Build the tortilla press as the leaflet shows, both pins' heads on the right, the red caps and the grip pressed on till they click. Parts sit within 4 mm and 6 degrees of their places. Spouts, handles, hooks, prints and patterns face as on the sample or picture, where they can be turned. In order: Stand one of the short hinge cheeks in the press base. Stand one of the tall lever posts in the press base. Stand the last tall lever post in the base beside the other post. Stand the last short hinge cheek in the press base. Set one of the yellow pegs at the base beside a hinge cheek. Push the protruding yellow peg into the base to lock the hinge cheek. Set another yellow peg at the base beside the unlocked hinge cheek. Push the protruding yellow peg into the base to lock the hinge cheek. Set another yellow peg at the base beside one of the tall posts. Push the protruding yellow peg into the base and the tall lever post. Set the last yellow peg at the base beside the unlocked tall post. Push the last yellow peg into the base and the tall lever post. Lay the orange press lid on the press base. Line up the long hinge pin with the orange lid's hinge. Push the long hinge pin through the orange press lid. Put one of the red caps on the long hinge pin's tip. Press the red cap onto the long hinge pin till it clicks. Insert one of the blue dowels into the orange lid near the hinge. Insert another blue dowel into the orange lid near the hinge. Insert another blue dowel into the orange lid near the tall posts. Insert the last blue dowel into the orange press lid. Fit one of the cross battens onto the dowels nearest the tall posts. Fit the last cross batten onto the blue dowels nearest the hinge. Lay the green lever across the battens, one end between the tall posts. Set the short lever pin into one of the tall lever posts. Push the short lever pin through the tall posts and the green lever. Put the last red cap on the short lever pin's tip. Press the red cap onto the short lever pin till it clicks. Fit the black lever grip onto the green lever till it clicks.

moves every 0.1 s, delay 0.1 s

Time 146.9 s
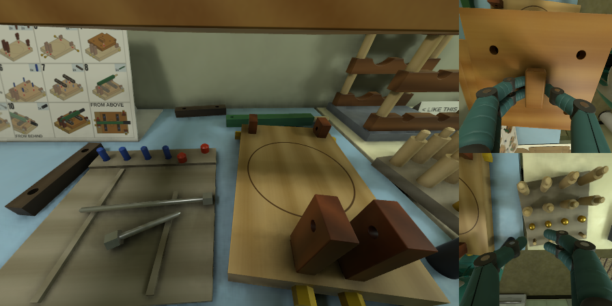C540 R594520285500600504600500504026t500478645i512521647m488521646e637442224 L510490298501600500493500400023t500519645i512480646m488480646e438447290 E500540

L558513503501502500500e555504499
L543530502501502499500e540515498
L526548502500502499500e522526500
L511557501e507531502
L502559501500501499500e499533503
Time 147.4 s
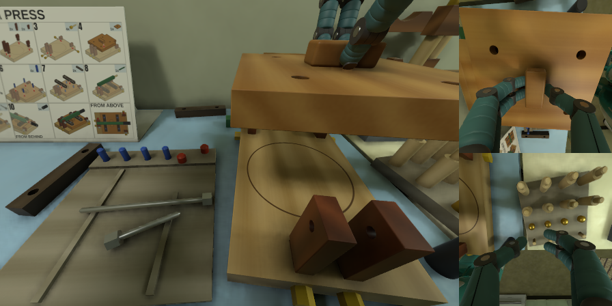C540 R594520285500600504600500504026t500478645i512521647m488521646e637442225 L531514299501600499490499400023t500519645i512480646m488480646e457457290 E500540

L499548500e496531501
L499534500e497525499
L500516499
L499504500
hold
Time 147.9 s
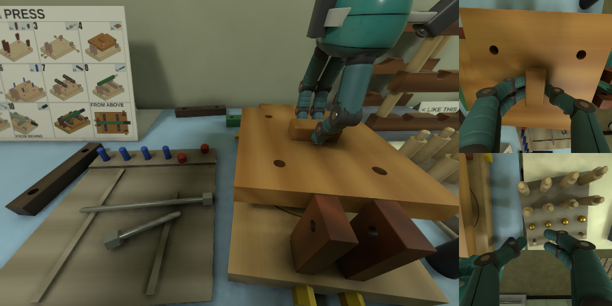C540 R594520285500600504600500504026t500478645i512521647m488521646e637442224 L531528300501600500490500401023t500519645i512480646m488480646e457468290 E500540

L499497500
L500497499501500500500
L499501499503501503500
L499506498505501506500
L502507498504500505500
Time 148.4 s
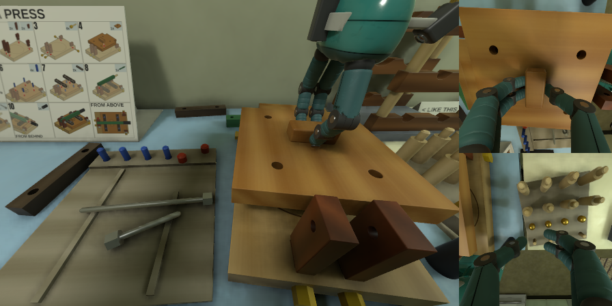C540 R594520285500600504600500504026t500478645i512521647m488521646e637442225 L530530299496600504489504401023t500519645i512480646m488480646e458467290 E500540

L505507498501500501500
L502508500500500498500
L499509500500500496500t500458473i500537479
L497508500500500496500
L498508499499500496500
